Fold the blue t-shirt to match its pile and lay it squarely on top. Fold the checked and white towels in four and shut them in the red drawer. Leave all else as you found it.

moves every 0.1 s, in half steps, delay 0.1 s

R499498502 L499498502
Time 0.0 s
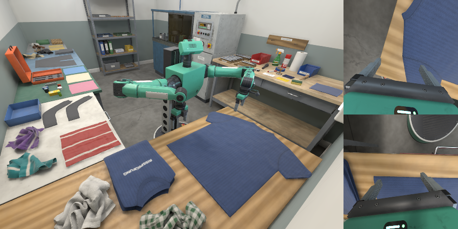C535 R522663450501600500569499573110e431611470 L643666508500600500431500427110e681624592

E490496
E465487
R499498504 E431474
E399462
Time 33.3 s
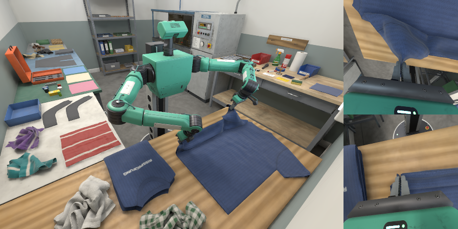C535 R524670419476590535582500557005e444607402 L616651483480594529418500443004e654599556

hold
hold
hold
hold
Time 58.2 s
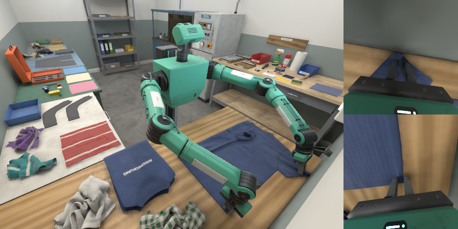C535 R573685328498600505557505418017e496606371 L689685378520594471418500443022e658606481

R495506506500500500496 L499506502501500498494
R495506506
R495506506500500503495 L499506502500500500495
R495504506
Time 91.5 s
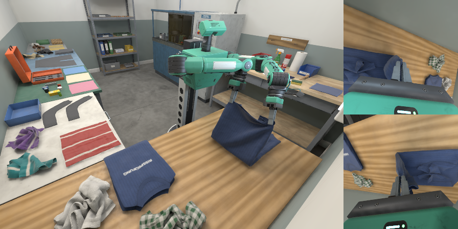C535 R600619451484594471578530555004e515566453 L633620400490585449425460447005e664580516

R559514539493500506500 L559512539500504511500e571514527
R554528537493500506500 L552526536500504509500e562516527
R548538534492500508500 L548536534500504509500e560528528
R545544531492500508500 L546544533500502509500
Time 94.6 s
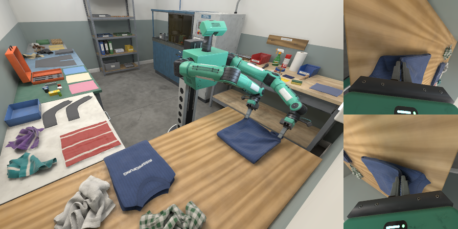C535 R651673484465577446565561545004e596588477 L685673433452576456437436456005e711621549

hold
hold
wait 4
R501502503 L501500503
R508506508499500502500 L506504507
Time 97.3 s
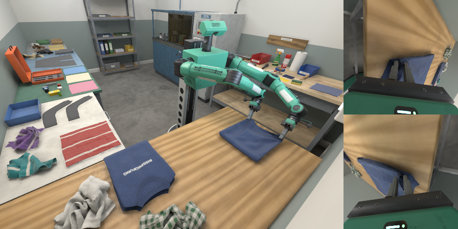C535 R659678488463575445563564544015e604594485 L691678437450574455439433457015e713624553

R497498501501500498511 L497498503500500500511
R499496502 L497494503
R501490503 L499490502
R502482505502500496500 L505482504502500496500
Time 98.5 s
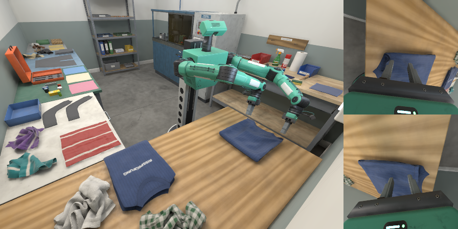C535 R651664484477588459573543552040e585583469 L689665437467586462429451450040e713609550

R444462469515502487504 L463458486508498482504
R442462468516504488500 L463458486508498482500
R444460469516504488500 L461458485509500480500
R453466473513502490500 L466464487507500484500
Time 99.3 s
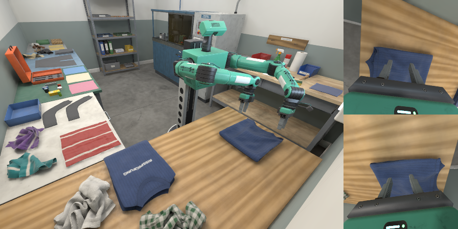C535 R632651473490597477580521556048e553577453 L676651431489595471421474445048e703594537

hold
hold
hold
B501498499
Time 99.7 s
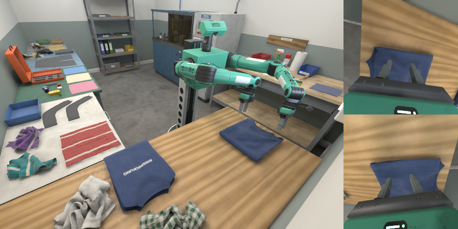C535 R632651473490597477580521556051e553577453 L676651431489595471421474445051e702594537

B505491494
B511478486
B517465477
B522454471
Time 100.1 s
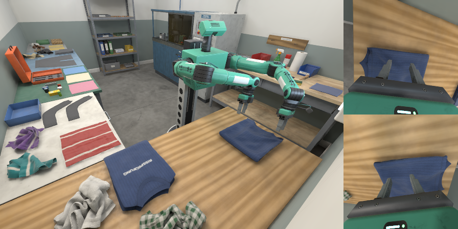C535 R626651467489597477581522554051e548577450 L669651423488595471419474447051e699594531

R491500496501500498500 B525447466
R497498503 B526444465
B524448466
B521455470
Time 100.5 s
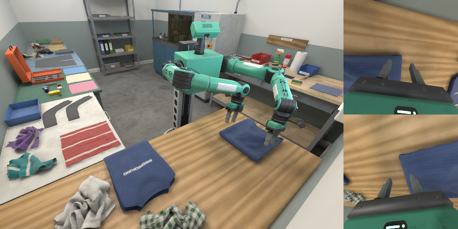C535 R598651441488597479586521546051e521577434 L637652394486595473414474455051e679594500

B517465477
B511478485
L507496506
hold
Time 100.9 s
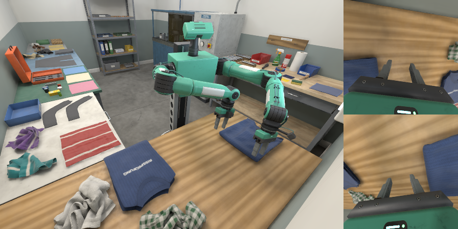C535 R581651428487597479589521541051e501577424 L616652378485595474412475460051e663594480

hold
hold
hold
hold
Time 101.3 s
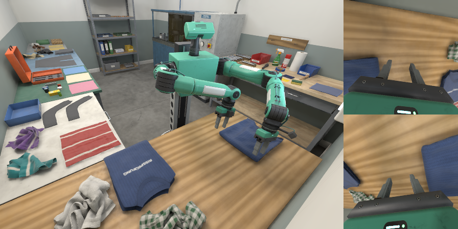C535 R582651429486597479589521541051e500577424 L618651380484595474412474460051e663594479

hold
hold
hold
hold
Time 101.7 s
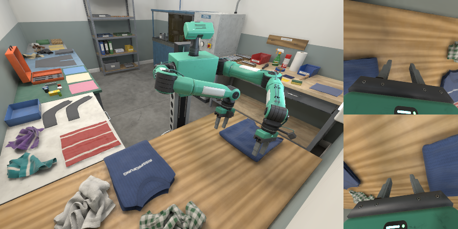C535 R582651429486597479589521540051e500577424 L618651379484595474412474460051e663594479

hold
R498492501e502498499 L498492501e495498497
R500478502e502482499 L500476502e495484497
R500460502e502464500 L499458504e495466497
R499448504e500458500 L499448504e495458497
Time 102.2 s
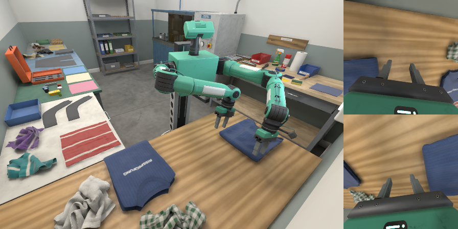C535 R582649429486597479589521541051e500575424 L618649379484595474412474460051e663592479

R497444503e500456500 L499444504e493456496
R498448501e500458500 L500448502e493458496
R498462500e502464499 L500460502e493466494
R500478500e505476497 L500478502e493478494
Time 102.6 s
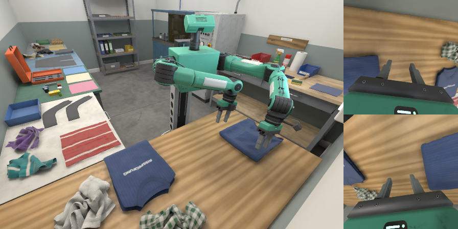C535 R582639429486597479589521541051e500565424 L618639379484595474412474460051e663582479

hold
hold
hold
L498496501
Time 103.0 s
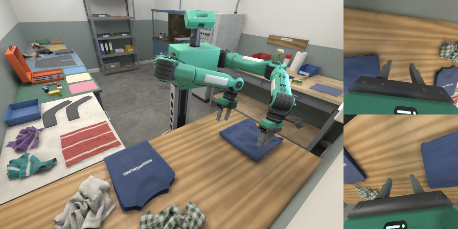C535 R582636429486597479589521540051e500562424 L618637379484595474412474460051e663579479

hold
R499500506500506498500 L499498504500506498500
R501504506500514498500 L501502506501514496500
R504508509501524496500 L502508509501524494500
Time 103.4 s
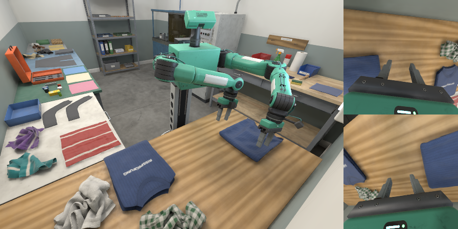C535 R582636429486597480590521538051e500562424 L618636379484595474411475462051e663579479

R505510514501532494500 L505510512501532494500
R505512515502536492500 L505512512502536492500
R505512515502538492500 L507512512504538491500
R507512516502538492500 L505512512504538491500
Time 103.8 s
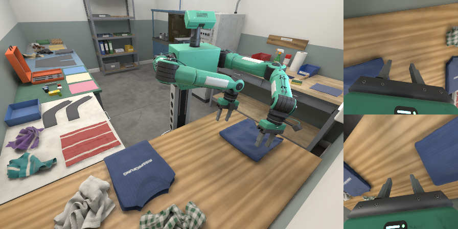C535 R583639431486598484597516517051e501564424 L619639381484596479403480484051e663581479

R507512516502538492500 L505512512502538490500e487502493
R507514514502538492500e504510499 L505512514502538490500
R505514514502540492500e504508499 L507510514502538490500
R507512514502540492500e503512497 L507510512504538493500
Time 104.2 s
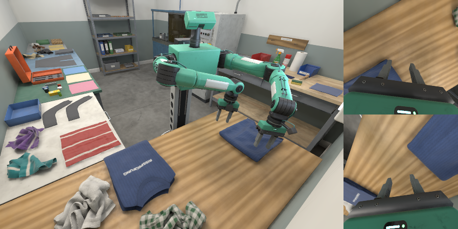C535 R585642434488599489599511489051e502567423 L620642383486598486401487511051e661582478

R507514516502538492500e503518497 L507514512504538493503
R507512514502538492500 L507512512502538490500
R505514515502538492503 L507512512502538490500
R507512516502538492500 L507512512502538490500
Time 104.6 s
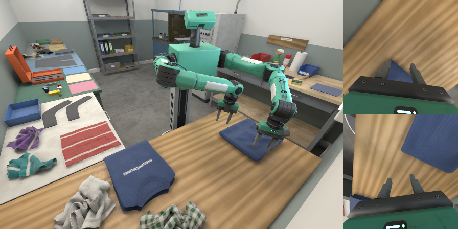C535 R586645436491599494592506462051e503569423 L622645385489599492407493537054e660583477

R507512514502538492500 L507512512502538490500
R507512514504538493500 L507512512502540490500
R507512514504538493500 L507512512504538491500
R507512514502538492500 L507512512504538491500
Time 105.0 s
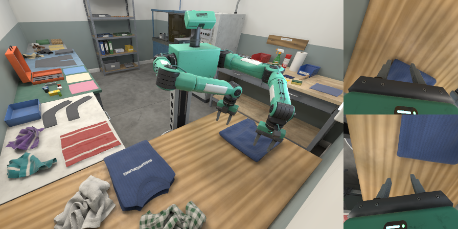C535 R588648439495600498578503438054e502571422 L624648387494600496421497562054e659584477

R507514514501538494500 L507512512502538492500
R505514512501538494500 L507510512502538492500
R508512510501538494500 L508512510504538493500
R506512508501538496500e504508499 L504512509503540497500e491504494
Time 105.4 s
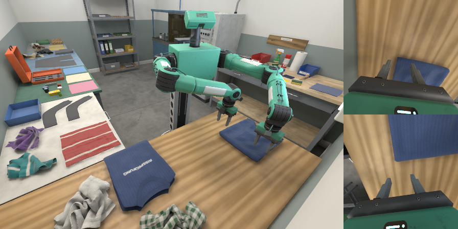C535 R590651441499600500559501419054e502574422 L626651389499600499441500581054e659585476

R504512507502540499500e508506500 L504512509502540499500
R505512505502540499500e506504501 L504512511502538499500
R505512505502538499500e506508501 L502514511502538499500
R505512505502538499500e506514499 L502512509502538500500
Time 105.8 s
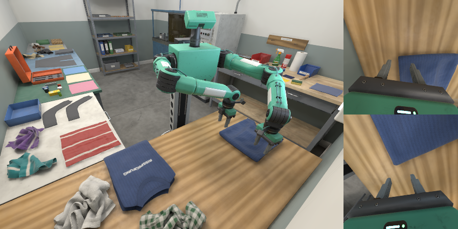C535 R591654442501600502533501406054e503575422 L627654391501600502466499594054e659586476

R505510505504540501500 L504508509502540500500
R504514507504540501500 L504512511502540499500
R507514506502538499500 L502514511502540499500
R507512506502538499500 L502512509504538499500
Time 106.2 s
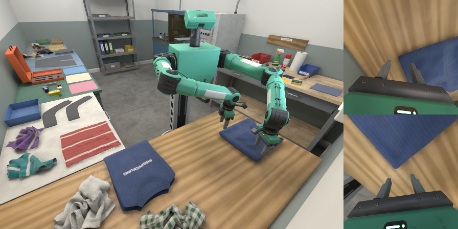C535 R592657443502600504505504400054e504577422 L628657392502600503494497600054e659588477

R505512505502538499500 L502510509504538499500
R505512505502538500500 L502512509502538500500e495504497
R505512505502540500500 L502512511502540500500
R507512506502540499500 L504512511502540499500
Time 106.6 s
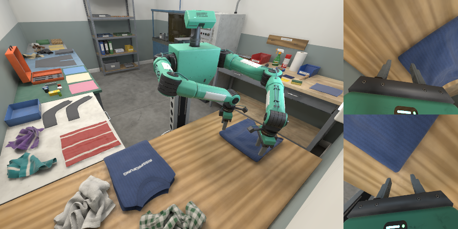C535 R594660444503600505478506403054e505579422 L628660394503600505522495597054e659589477

R505514505502538499500 L504514511502540499500
R503512503502538499500 L502512509502538499500
R505512505502540500500 L502510509502538500500
R505512505502540500500 L502510509502540500500
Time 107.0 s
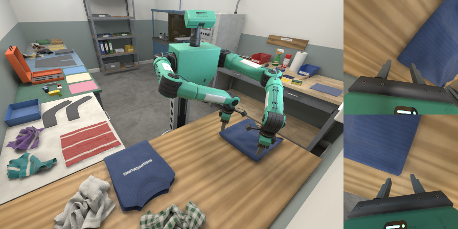C535 R595663444506600506451508413054e505581422 L629663395506600506549492587054e660590477

R507512506502538499500 L504512509502540499500
R507512506502538499500e506506501 L504512509504538499500
R505512505502538499500 L504512509504538499500e495504497
R503510503502534500500 L503510507502534500500
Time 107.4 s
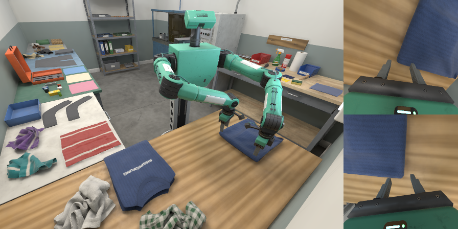C535 R597666445508600506429510430054e506582422 L630666397507600506571490570054e661592478

R503506503502526500500 L501504504500526500500
R501504504500514500500 L501504506500514500500
R500500502500506500500
hold
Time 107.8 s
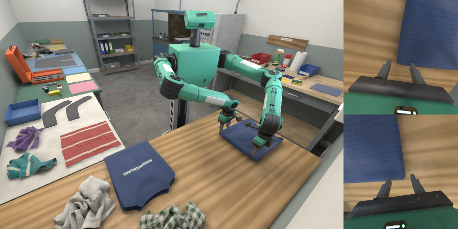C535 R597667445508599506419510443054e507583422 L631667397508600506581490557054e661592478

R500498502 L498498501500500500500
hold
hold
R498506501 L500504502500500498500
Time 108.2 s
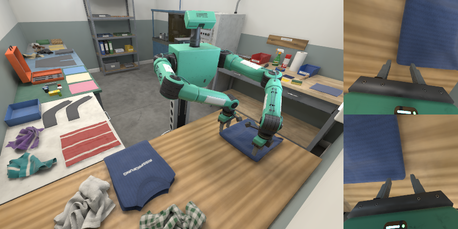C535 R597667445508599506418510443054e507583422 L631667397508600506581490557054e661592478

R497514503500500498500 L499514504
R497528503 L499528504
R499538506 L501538504
R499546506500498498500 L501544504502500499500
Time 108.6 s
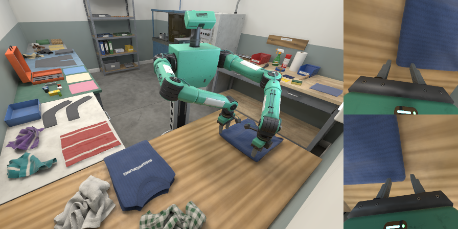C535 R597672446509599506418511443054e507585422 L631672398509599506581489557054e661594478

R499546506 L501544504
R497538505500500498500 L499538504
R497528505 L499528504e487514493
R497516503 L499516504500500498500
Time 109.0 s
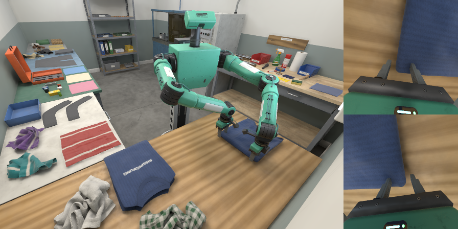C535 R597681447510599507419512443054e508591422 L631681398510599507581488557054e659599477

hold
hold
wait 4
R498502501 L500500502
R498504501 L501502502498500501500
